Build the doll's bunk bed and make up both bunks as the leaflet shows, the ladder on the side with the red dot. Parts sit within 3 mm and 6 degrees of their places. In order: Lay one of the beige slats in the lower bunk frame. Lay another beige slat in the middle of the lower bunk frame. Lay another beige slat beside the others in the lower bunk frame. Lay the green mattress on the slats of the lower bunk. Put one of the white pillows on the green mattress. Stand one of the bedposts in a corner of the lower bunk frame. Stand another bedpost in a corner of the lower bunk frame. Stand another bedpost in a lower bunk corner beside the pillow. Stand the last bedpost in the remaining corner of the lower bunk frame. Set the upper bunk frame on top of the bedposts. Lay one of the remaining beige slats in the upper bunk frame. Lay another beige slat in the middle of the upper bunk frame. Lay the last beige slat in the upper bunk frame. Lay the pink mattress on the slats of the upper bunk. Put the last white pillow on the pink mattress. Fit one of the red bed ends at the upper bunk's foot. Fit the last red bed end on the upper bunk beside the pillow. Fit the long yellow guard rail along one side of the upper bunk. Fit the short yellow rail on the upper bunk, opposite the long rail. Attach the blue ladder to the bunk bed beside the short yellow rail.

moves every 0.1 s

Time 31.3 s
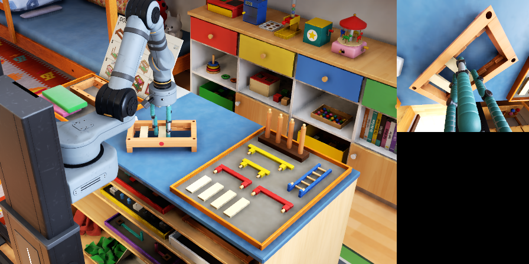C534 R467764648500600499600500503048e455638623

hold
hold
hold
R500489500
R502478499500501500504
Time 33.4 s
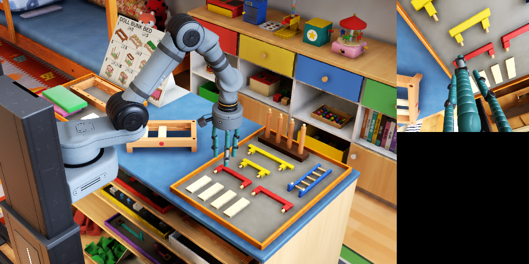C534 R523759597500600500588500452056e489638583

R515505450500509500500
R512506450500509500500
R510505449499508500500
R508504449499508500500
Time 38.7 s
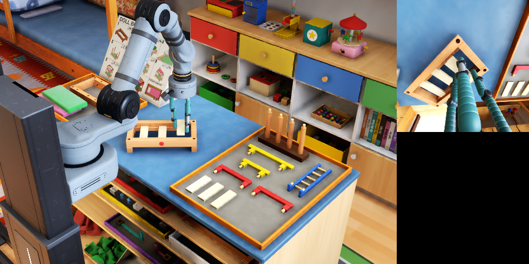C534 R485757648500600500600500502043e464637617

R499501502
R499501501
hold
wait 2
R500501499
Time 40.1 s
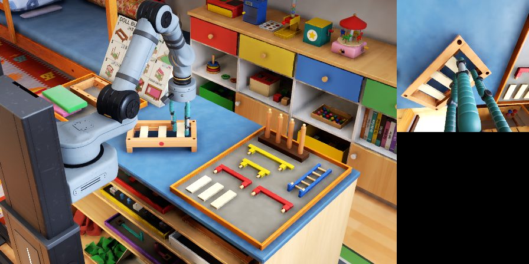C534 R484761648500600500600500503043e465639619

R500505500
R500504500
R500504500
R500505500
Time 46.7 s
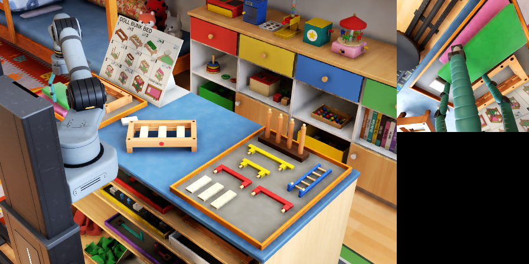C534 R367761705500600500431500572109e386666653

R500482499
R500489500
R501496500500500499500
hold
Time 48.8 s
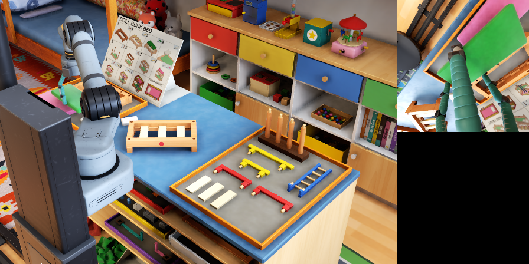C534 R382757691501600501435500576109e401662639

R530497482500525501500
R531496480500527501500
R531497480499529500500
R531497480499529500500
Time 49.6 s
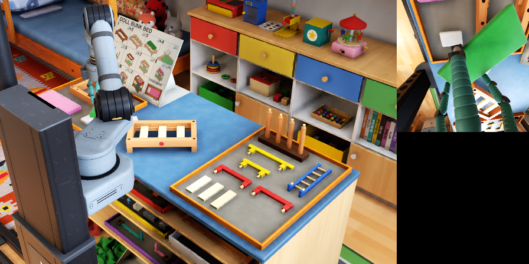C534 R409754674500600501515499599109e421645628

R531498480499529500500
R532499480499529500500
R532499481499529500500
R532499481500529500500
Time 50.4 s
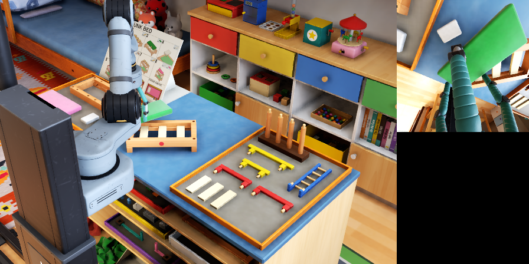C534 R437753657500600500586500550109e439636617

R531500480500529499500
R531500481500528499500
R525503484499523500500
R518507489499516500500
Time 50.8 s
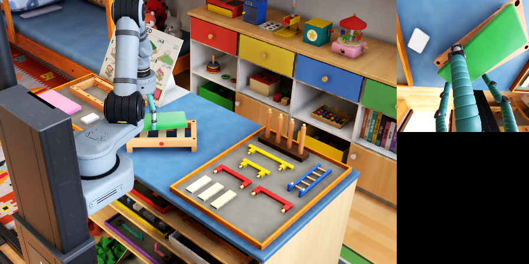C534 R450754649500600500599500511109e447633612

R510506494500509499500
R504503497
R501500499500501500500
hold
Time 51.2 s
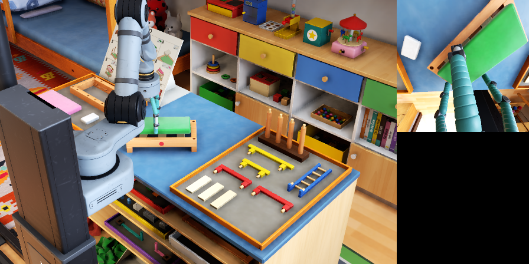C534 R452755647500600500600500503109e448634613

hold
R500507501
R500514502501500500500
R500514502
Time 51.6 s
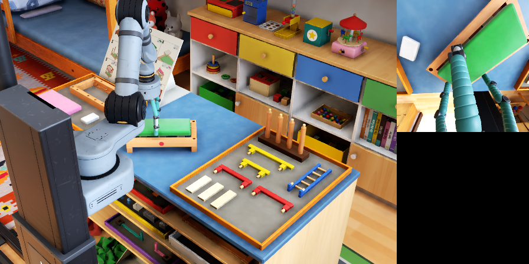C534 R452758648500600500600500502109e449635615

R500510500
R500505499
hold
hold
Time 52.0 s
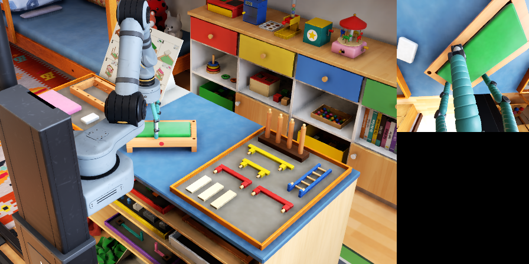C534 R452761647500600500600500502109e449637617

R500500501501500500510
hold
hold
R500500500
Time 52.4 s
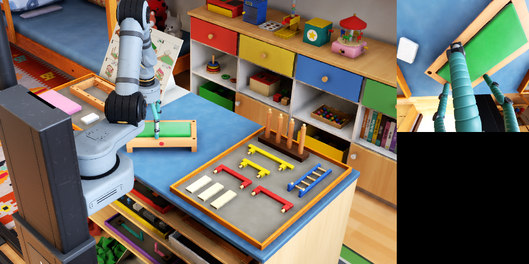C534 R452761648500600501600500502120e449637616

hold
hold
R500487500500500500460
R498475503499499500460
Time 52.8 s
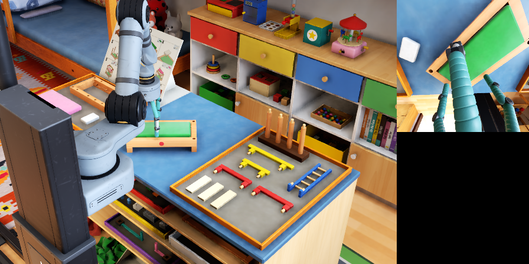C534 R452757648500600501600500503118e449635615

R488477516499496500460
R477488531499493500460
R470496541499491500460
R469500543500490500500
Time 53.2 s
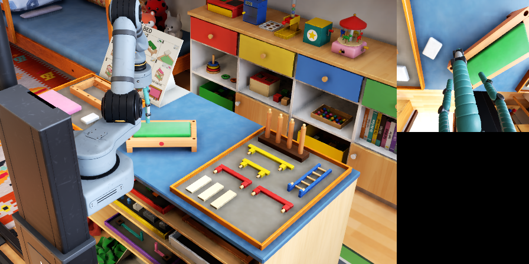C534 R442752662500600500599500513086e443636618

R470501541500490500500
R471503540501491500500
R473512538501492500500
R477521533501492500500
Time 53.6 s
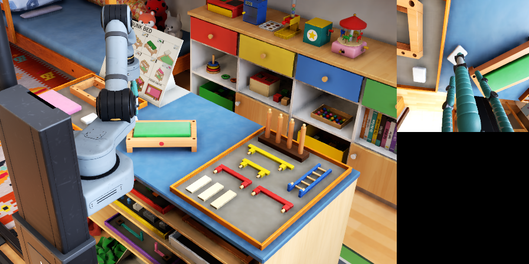C534 R430756678500600499596500527068e434646630

R486525520
R496524507
R501515500
R501506499
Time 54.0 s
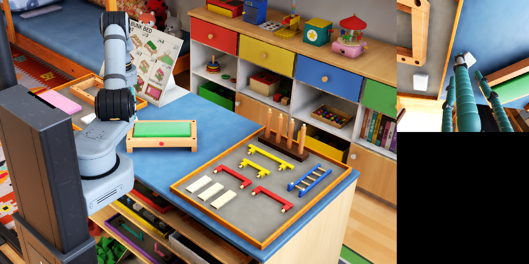C534 R428764682500600500596500529068e431653636

hold
R500500500
hold
hold
R501511500
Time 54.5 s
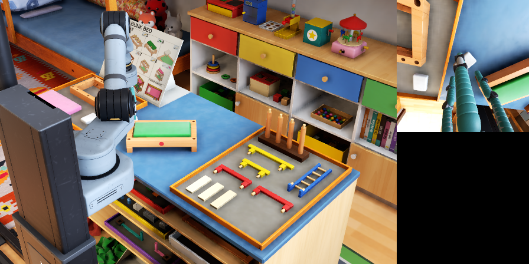C534 R428765682500600500596500529068e431653636

R501521501
R501520501
R501513501
R500506500
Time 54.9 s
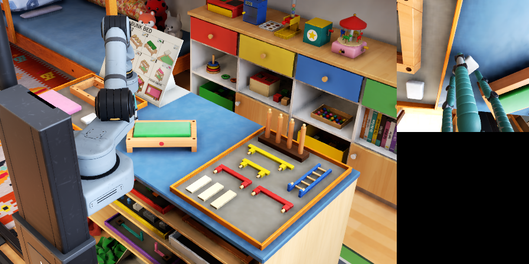C534 R428772682500600500596500529068e431658639

hold
hold
R500500499500500500471
hold
hold
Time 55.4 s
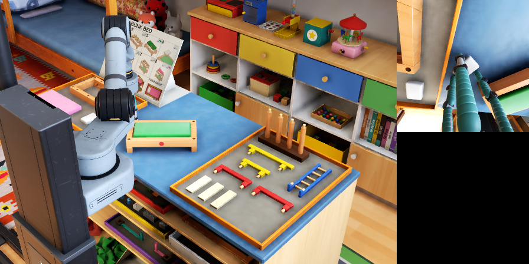C534 R428773682500600500596500529062e431658639

hold
hold
hold
hold
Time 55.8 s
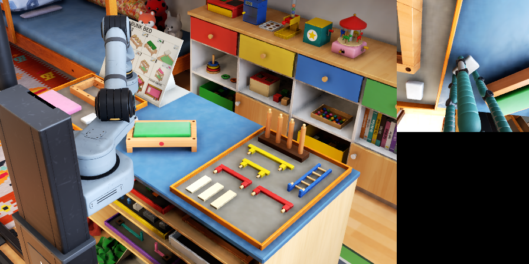C534 R428773682500600500596500529049e431658639

hold
hold
hold
R500487500
R500473499499501500500
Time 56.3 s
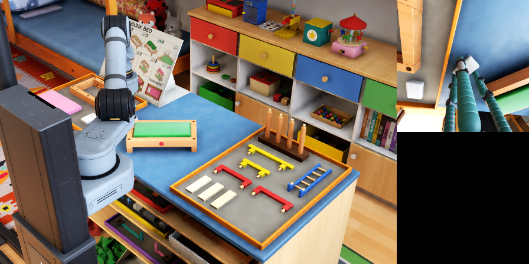C534 R428771682500600500596500529049e431657638

R503461495499507500500
R505458491500514500500
R507468486499522500500
R509483483499527500500
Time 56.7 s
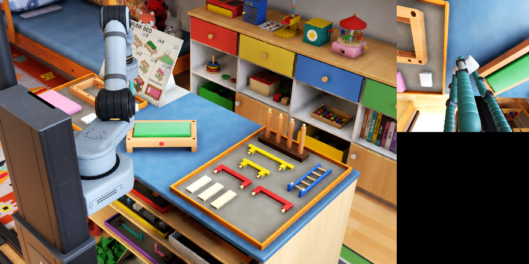C534 R430754678500600500600500509049e433646630

R510492482499529500500
R510495481499529500500
R510497481499529500500
R510498482499530500500
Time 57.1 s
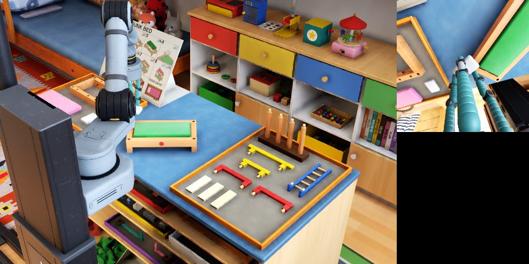C534 R434752670500600500594500466049e435640625

R510499482499530500500
R509500482500529499500
R509500482500529499500
R509500482499529500500
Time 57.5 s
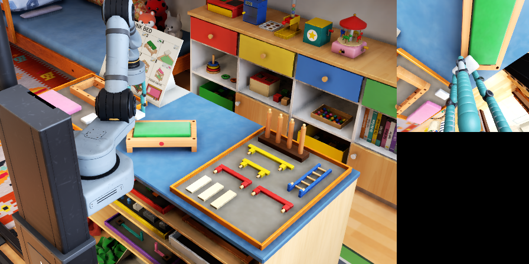C534 R439751662500600500569500428049e437636620

R510500482499529500500
R510500482500529500500
R509500481500529500500
R509500482499528500500
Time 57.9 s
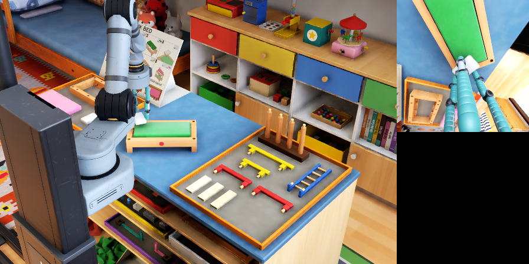C534 R443751654500600500531501405049e440633615

R508502485499524500500
R506504489500518499500
R503504494500511499500
R501501498
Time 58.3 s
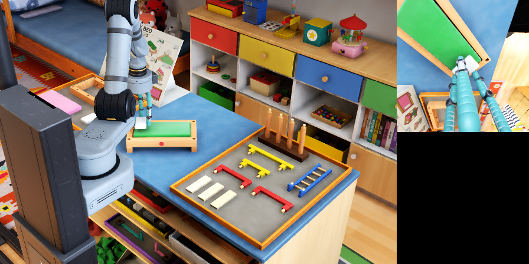C534 R445753649500600500503500400049e441632614

R500500499
hold
hold
hold
R500505501
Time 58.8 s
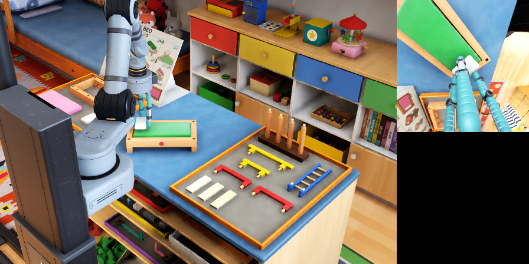C534 R445753649500600500503500400049e441632613

R500510501500501500500
R500510501
R500506500
R500503500
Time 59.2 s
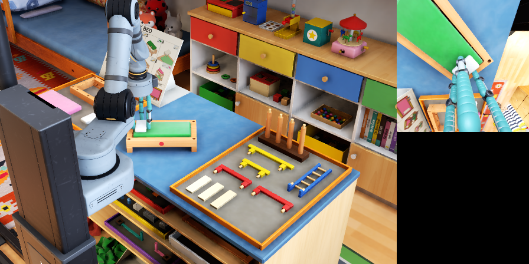C534 R445756649500600500502500400049e441633616

hold
hold
R500501500500500501514
hold
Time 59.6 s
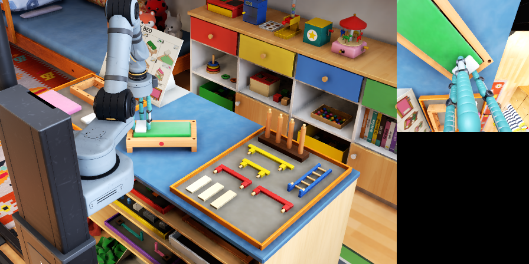C534 R445756649500600500502500400049e441634616

hold
R500500500
hold
hold
hold
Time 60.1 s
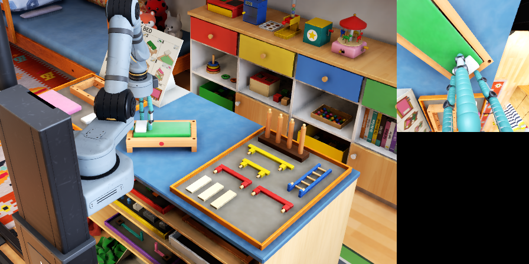C534 R445757649500600500502500400063e441634616

hold
R500486500500500500478
R504474500500499499500
R523476502501497497500
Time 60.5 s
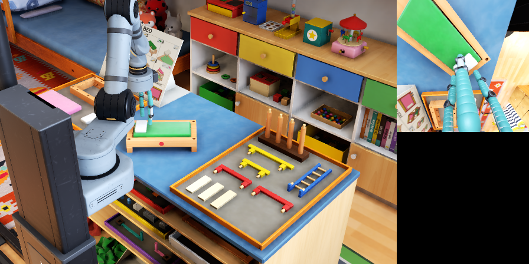C534 R447750649501600501504501400056e441631612

R543484505502496494500
R555490507503495492500
R557493506503494492500
R557493504504494491500
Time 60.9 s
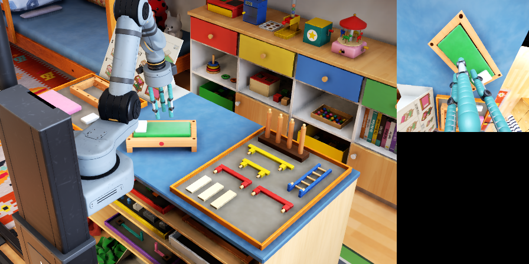C534 R470745652511599506512504401041e449630608

R558493503504494490500
R557493503504494490500
R557493502504494491500
R557492500504493490500
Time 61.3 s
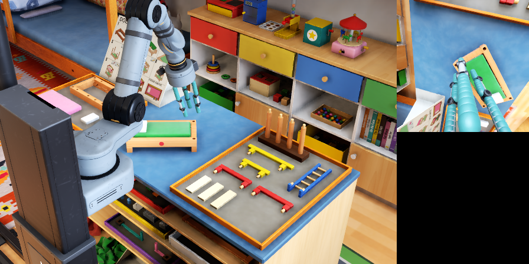C534 R495742653523596513522508403041e458630605

R558491497505493490500
R557491496505493490500
R557491495505493489500
R557491493505493489500
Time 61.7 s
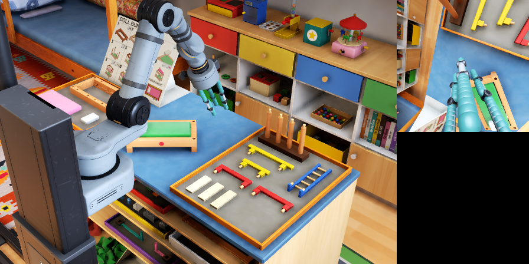C534 R520739651535591523534510407041e467631600

R556490491505493489500
R556489488505492488500
R555489486505492488500
R553489483505492488500
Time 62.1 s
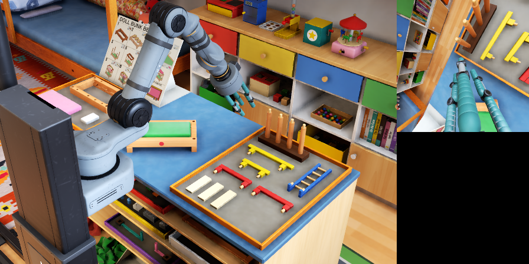C534 R544735645546582534547510412041e477632595

R553488481506492488500
R551487477506492487500
R551487474505492487500
R549488472505491487500
